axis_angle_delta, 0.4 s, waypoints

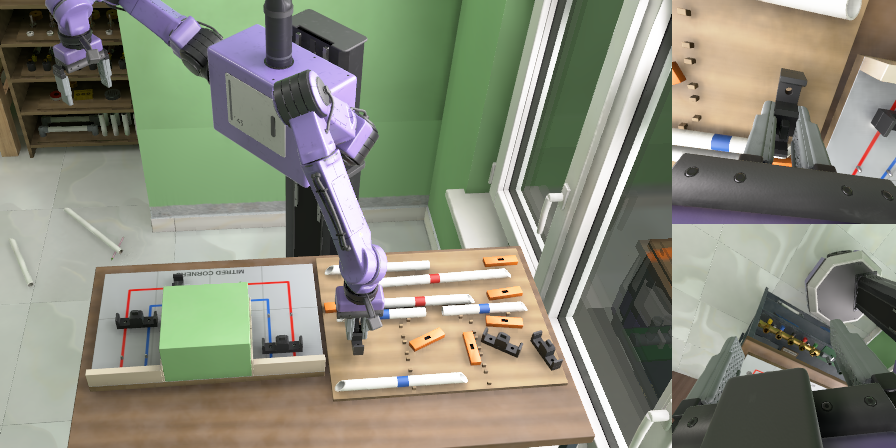R 385 -288 332, 0 0 -100, -100 0 0, 94. L 308 491 63, 0 0 -100, 74 -67 0, 21. Base. Camera 1127 1106 1349, -55 -47 -69, -67 74 4

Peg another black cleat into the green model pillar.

right position: -0.1 -0.1 0.0; rotation: 0.89 -0.46 -0.03 0.1
left position: 5.1 -4.4 10.7; rotation: 0.01 -0.02 -1.00 12.9; gripper: 0.0
base: 0.0 0.0 0.0
